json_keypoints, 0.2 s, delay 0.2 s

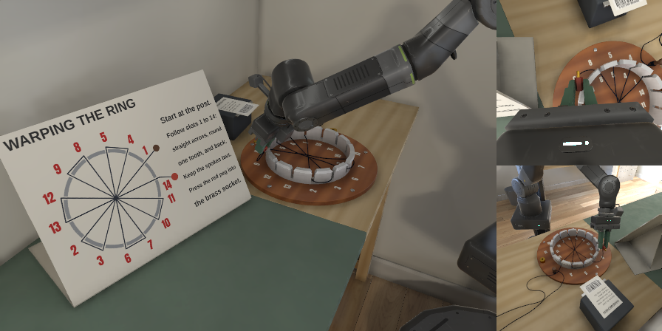R 564 402 73, 47 -5 -88, 20 -97 15, 15. Camera -130 921 598, 68 -47 -56, -56 -83 1
{"arm": {"points": [508.3, 407.3, 178.8, 560.9, 418.6, 70.2, 567.8, 385.0, 75.5]}}

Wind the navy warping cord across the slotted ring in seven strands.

{"arm": {"points": [515.2, 393.7, 179.0, 567.7, 375.8, 72.2, 566.4, 356.3, 76.7]}}
